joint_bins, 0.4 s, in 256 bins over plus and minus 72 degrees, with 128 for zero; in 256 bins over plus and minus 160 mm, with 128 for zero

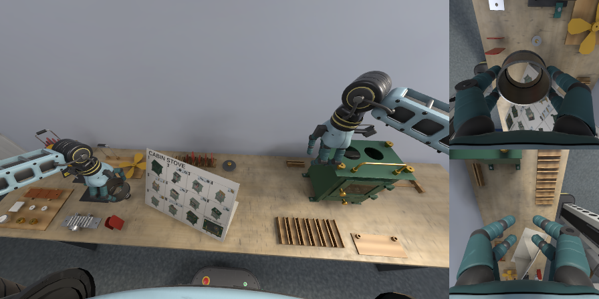R joints 90 63 -85 109 -88 95 46, 454 -267 386, 0 0 -100, -100 0 0, 26, tips 19 -21 131, 19 21 131, -19 21 131, -19 -21 131. L joints 77 85 -103 100 -97 65 17, 393 455 207, 0 0 -100, 100 0 0, 68, tips 19 42 131, 19 -43 131, -19 -43 131, -19 42 131. Torso joints 850. Base. Camera 131 6 785, 64 4 -77, 6 -100 0

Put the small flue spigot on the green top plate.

128 128 128 128 128 128 128 60 128 128 128 128 128 128 128 128 128 128 128 128 145 114 123 140 129 141 153 120 128 128 128 128 128 128 128 128 128 128 128 128 128 128 128 128
